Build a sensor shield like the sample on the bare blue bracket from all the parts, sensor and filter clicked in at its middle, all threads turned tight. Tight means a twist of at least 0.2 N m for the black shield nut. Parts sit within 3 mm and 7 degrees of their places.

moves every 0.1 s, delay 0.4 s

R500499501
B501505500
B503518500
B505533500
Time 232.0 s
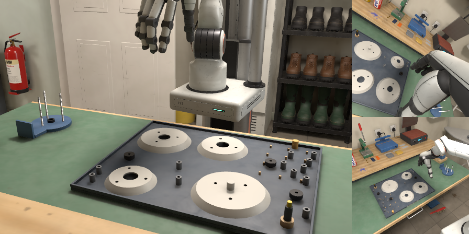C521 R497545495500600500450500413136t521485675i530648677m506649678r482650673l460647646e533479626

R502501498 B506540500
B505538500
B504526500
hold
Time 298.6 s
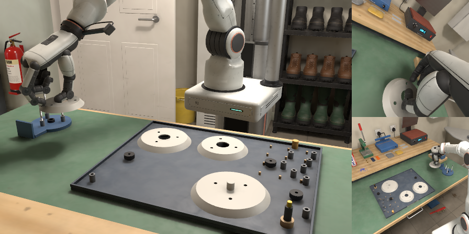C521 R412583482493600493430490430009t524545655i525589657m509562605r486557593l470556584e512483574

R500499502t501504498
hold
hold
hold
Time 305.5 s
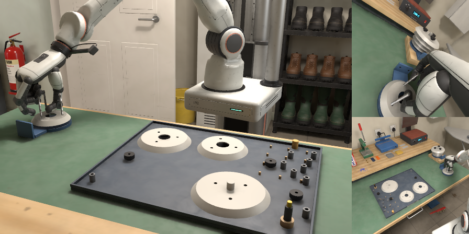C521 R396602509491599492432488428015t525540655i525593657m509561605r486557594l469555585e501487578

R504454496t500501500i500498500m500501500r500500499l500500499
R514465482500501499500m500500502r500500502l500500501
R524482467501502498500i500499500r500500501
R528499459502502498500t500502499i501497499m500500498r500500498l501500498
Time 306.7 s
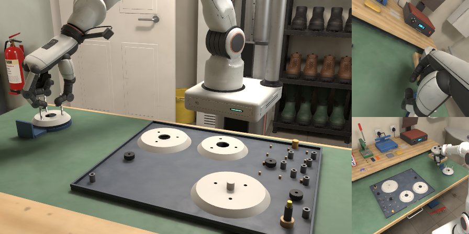C521 R417589478495600496426493433008t525545654i525588657m509562605r486557594l470555584e512484570

R528511459501503498500
R529511459501503499500
R530511458500502499500
R529511459500502499500
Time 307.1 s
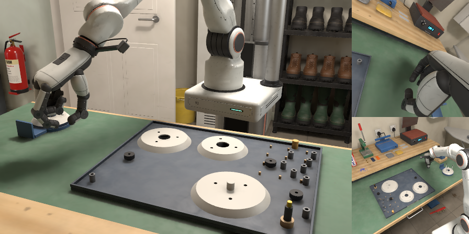C521 R430594459497600498424496436009t525545655i525589657m509562605r486557594l470555585e513489560

R526510462500503499500
R522508468500502499500
R516506478500501499500
R508502490
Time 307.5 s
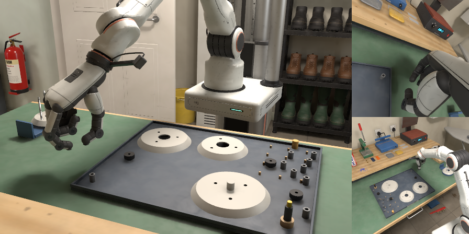C521 R442600441499600500421499439009t525545655i525589657m509562605r486557594l470555585e515495548

R502500498
hold
hold
hold
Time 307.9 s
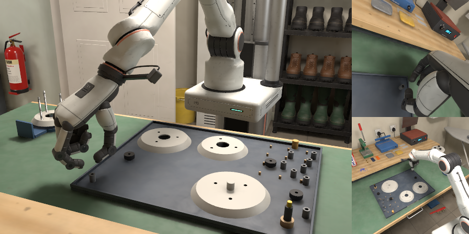C521 R450603431500600501419501441009t525545655i525589657m509562605r486557594l470555585e516501541

hold
hold
R499498501
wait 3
R502507499
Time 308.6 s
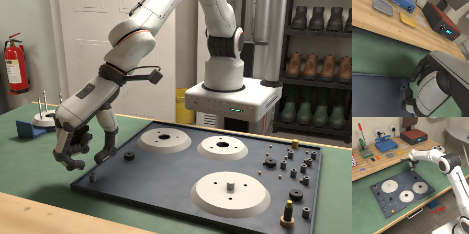C521 R449603431500600500419500441009t525545655i525589657m509562605r486557594l470555585e516500541

R503514497
R502518497
R500515500
R500508501
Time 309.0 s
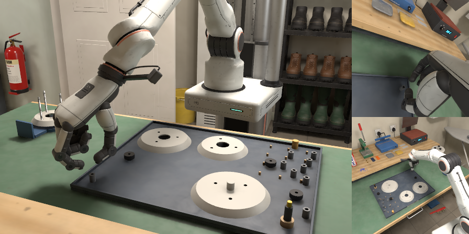C521 R449603430500600500419500441009t525545655i525589657m509562605r486557594l470555585e516501541

hold
hold
hold
Rt499506500i500494500
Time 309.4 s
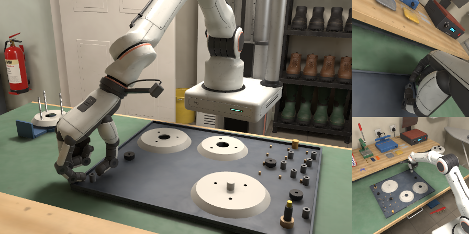C521 R450610429500600500419500441009t525545655i525589657m509562605r486557594l470555585e515503539

hold
Rt500505500i501494500
Rt501503500i501494500
Ri501494500
Rt500498500i500499499
Rt500500499i500498498m500500498r500500498l501500498
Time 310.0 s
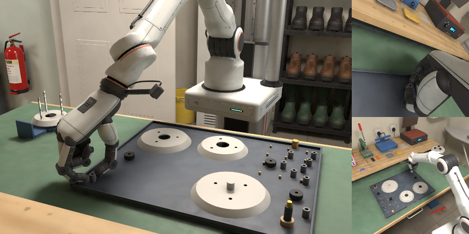C521 R450610429500600500419500441002t524550655i525584657m509562605r486557594l470555585e515503539

Rt500502498i500497497m500499495r500500496l501500496
Rr500500496
Rt500504498i500497499m500500495r500500496l501501496
Rm500500495r500500496l501501496
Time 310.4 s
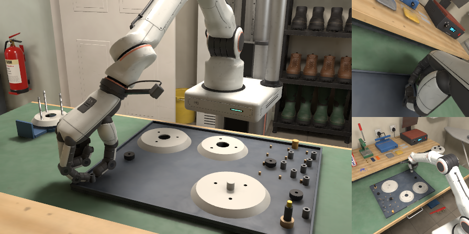C521 R450610429500600500419500441001t524549655i526581657m509562605r486557594l470555585e515503539

Rr500500496
Ri501497499m500500496r500501496l500501497
R500492501m500500496r500501496l500501497
R500479501
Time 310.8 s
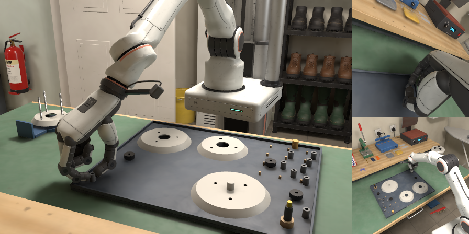C521 R450610429500600500419500441000t524550654i526580656m509561599r486557589l470556580e515503539

R497467506500499500500i500496498m500501497r499501497l500501498
R492460514500498500500
R483465525500496500500m500502499r499502499
R475479536500493500500
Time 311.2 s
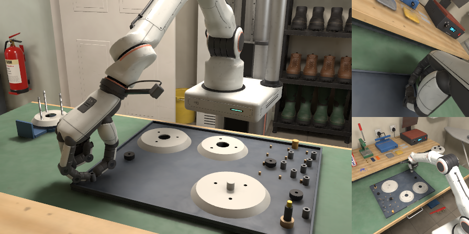C521 R450608429500600500419500441000t524550654i526580657m509561594r486558584l470558576e515502540

R469491545501492499500
R468493547500492499500
R469492546500492499500
R469492546500492500500
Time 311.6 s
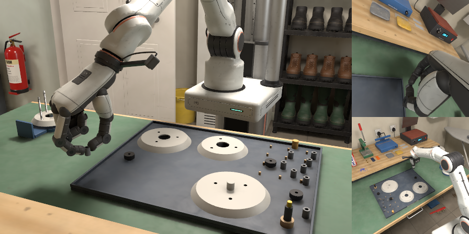C521 R445593437499600500422499437000t524550654i526579657m509563592r486559582l469558574e515494549

R469493545500492500500
R468493546500492499500
R469493546501492499500
R469492546501492500500
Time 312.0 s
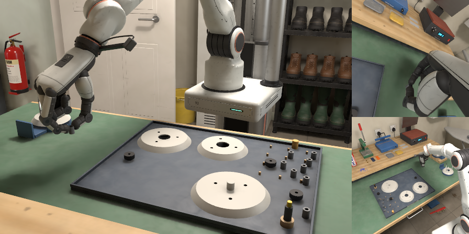C521 R431590456500600500431500428000t524550654i526579657m509563592r486559582l469558574e511489560

R469492546500492500500
R469493546500492500500
R470493545501492500500
R470493544501492500500
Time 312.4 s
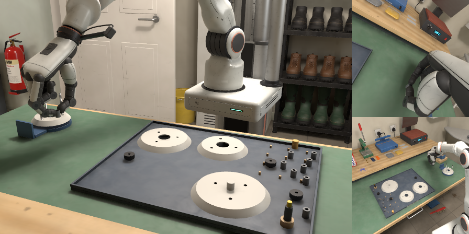C521 R417587476500600500440500420000t524550654i526579657m509563592r486559582l469558574e507487569

R474494539500493499500
R481495530500495499500
R488497518501497500500
R495498508
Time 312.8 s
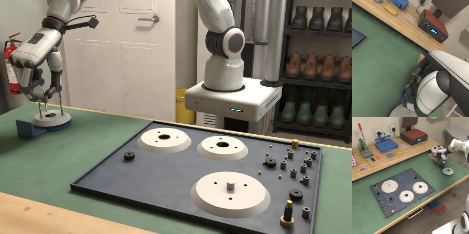C521 R404584495500600500451500413000t524550654i526579657m509563592r486559582l469558574e501488576

hold
hold
hold
hold
